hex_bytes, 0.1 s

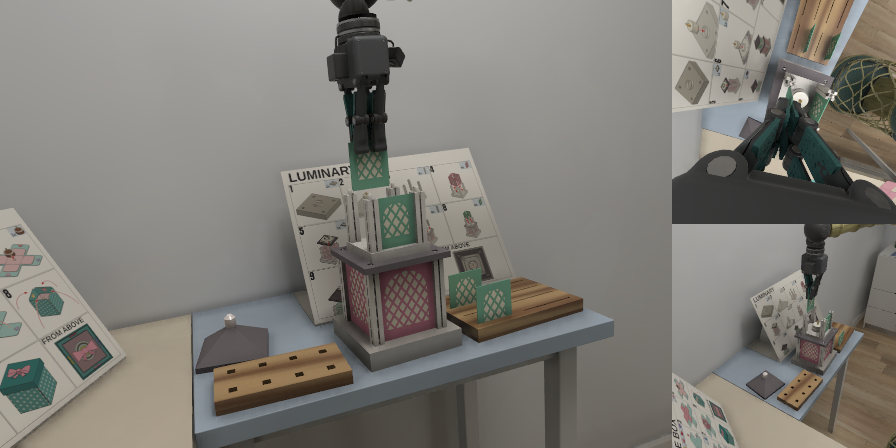R 47 24 722, 0 100 0, 36 0 -93, 1. Camera 335, -2 20 98, 99 10 0

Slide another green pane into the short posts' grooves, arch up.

8037FE82A800800800FFF
